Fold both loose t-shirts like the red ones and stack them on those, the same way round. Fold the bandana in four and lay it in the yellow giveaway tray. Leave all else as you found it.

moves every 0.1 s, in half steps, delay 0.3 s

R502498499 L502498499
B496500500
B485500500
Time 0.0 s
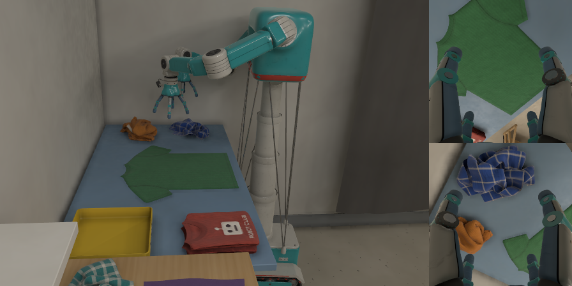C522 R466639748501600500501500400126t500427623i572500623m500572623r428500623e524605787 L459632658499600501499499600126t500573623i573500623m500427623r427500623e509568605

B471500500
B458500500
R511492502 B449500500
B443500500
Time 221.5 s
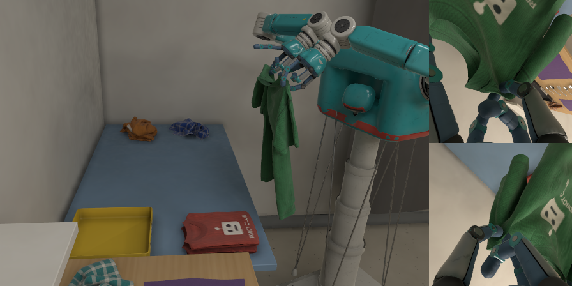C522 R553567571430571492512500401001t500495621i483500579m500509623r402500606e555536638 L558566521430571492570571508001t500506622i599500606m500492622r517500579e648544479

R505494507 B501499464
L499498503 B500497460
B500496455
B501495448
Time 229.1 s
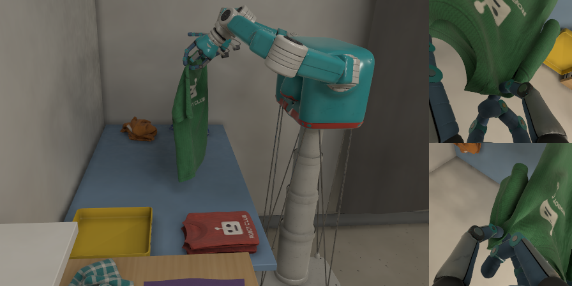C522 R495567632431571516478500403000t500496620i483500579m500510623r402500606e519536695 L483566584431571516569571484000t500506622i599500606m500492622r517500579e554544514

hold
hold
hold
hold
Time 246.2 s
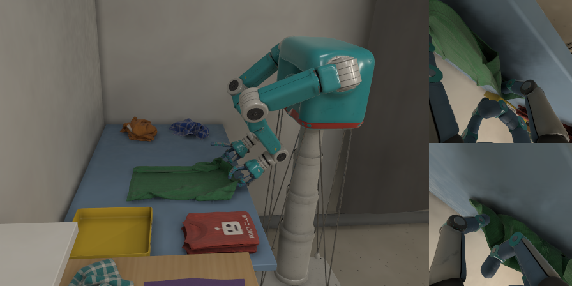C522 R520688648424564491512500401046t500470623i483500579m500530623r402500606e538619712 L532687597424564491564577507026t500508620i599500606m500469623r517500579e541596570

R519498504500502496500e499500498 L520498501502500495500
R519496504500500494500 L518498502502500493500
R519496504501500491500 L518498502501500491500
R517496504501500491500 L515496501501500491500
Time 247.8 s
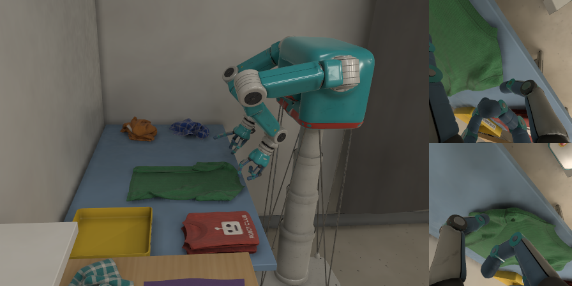C522 R530674657460591495511500401046t500470623i483500579m500530623r402500606e530603727 L543675587459591495588541526026t500508620i599500606m500469623r517500579e536572547

R463472555503500480500 L482472438509474479500e535456420
R462474558503500480500 L481472439509472479500
R460474556503500480500 L478474438507472480500e536458443
R461478554503500480500 L479476440506474483500e534466455
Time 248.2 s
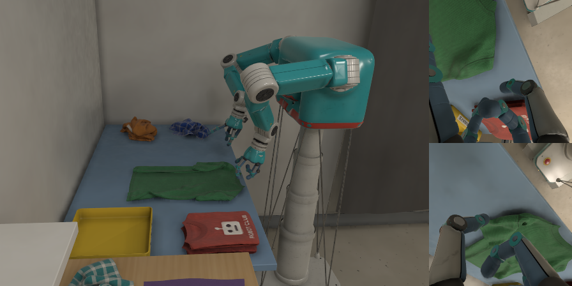C522 R524669668476597497511500401046t500470623i483500579m500530623r402500606e529589738 L540669575476597497587523543026t500508620i599500606m500469623r517500579e543564526

R459478550502500484500 L478478444505474485500e535478457
R465482548501500487500 L480480448503476486500e532486462
R467482543501500487500 L482480453501478487500e521480477
R472486539502500489500 L486484458502482489500
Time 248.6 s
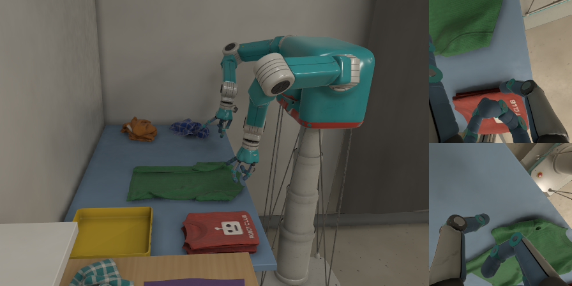C522 R516664678489599499511500401046t500470623i483500579m500530623r402500606e530580744 L536664564489599499580510559026t500508620i599500606m500469623r517500579e549557517

R483492522502500493500 L492490475502490493500
R497496508
hold
hold
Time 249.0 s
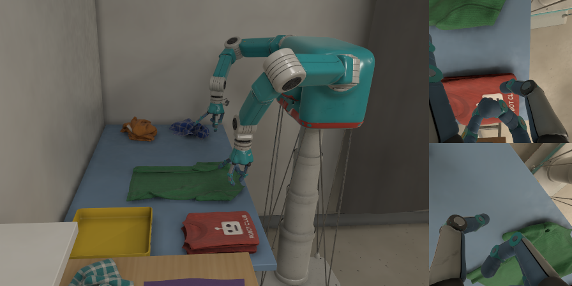C522 R509661689500600499511499401046t500470623i483500579m500530623r402500606e532574749 L532661553499600500569500572026t500508620i599500606m500469623r517500579e555553511

hold
hold
R502500499
hold
hold
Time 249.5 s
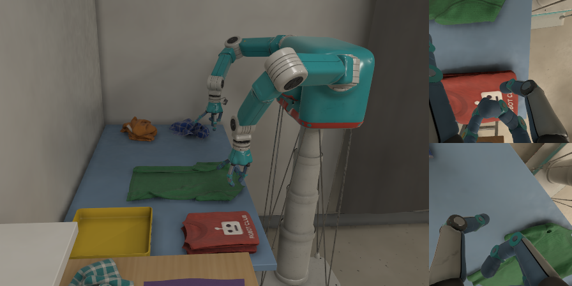C522 R508661689500600500511500401046t500470623i483500579m500530623r402500606e532574749 L532661553500600500569500572026t500508620i599500606m500469623r517500579e555553511

R503498501
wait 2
L495498510500492500500
L489500521500484500500
L486504529500478500500
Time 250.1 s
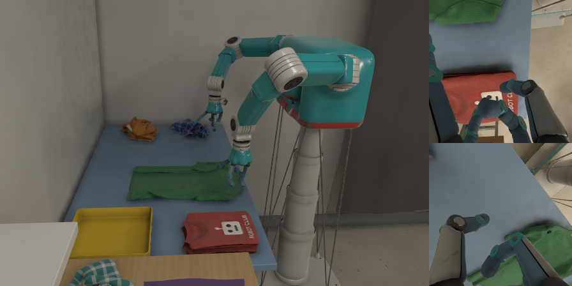C522 R509661689500600500511500401046t500470623i483500579m500530623r402500606e532574749 L532661553500600500569500572026t500508620i599500606m500469623r517500579e555553511

L483508533498474501500
L480512538498470501500
L477516541500468500500
L476524544500466500500
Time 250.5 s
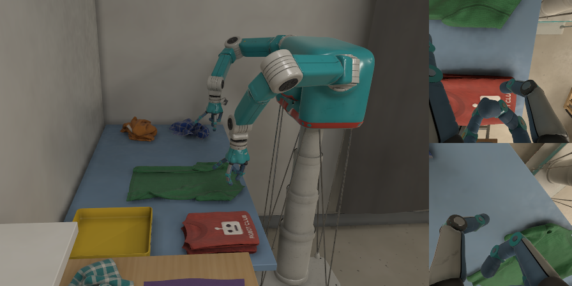C522 R509661689500600500511500401046t500470623i483500579m500530623r402500606e532574749 L528662558500600500557500582026t500508620i599500606m500469623r517500579e551555515

L476530544501462502500
L474532542501462502500e474534542
L474536542500464500500e475538546
L475540542500464500500e483546539
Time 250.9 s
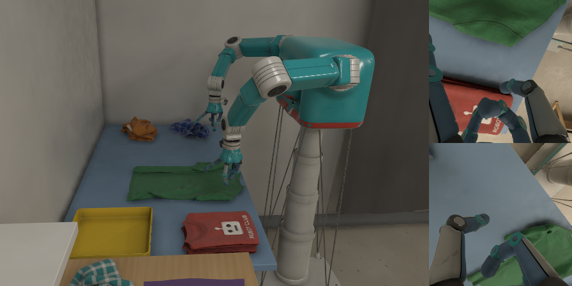C522 R509661689500600500511500401046t500470623i483500579m500530623r402500606e532574749 L524667566500600500538500593026t500508620i599500606m500469623r517500579e547560520

L478542537501466502500e487548537
L482550531499470503500
L481550529499474503500
L483544524501478502500
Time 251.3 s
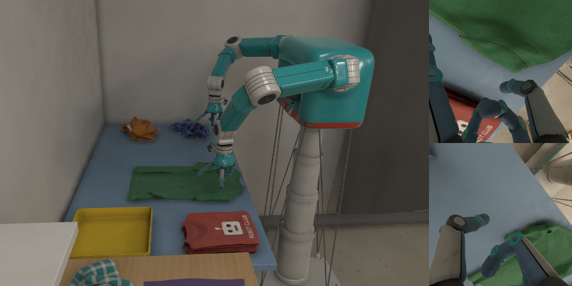C522 R508661689500600500511500401046t500470623i483500579m500530623r402500606e532574749 L518675575501600500510500599026t500508620i599500606m500469623r517500579e542569529

L489538517500482500500
L495520508500488500500
hold
hold
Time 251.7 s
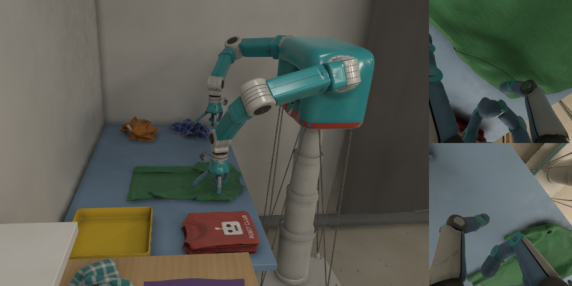C522 R509661689500600500511500401046t500470623i483500579m500530623r402500606e532574749 L514687581500600500490500599026t500508620i599500606m500469623r517500579e540582538

hold
L502506499
L502514499500502500500
L504520500
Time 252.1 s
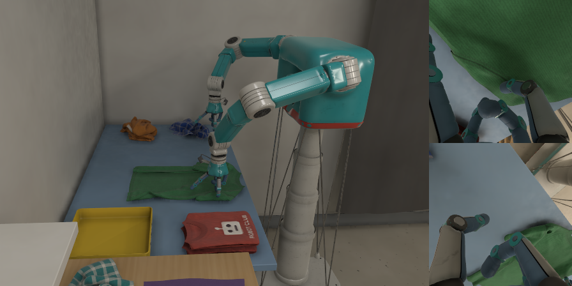C522 R509661689500600500511500401046t500470623i483500579m500530623r402500606e532574749 L513688582500600500488500599026t500508620i599500606m500469623r517500579e540583539

L502522499501502502500
L502520499
L502516499
L503508501
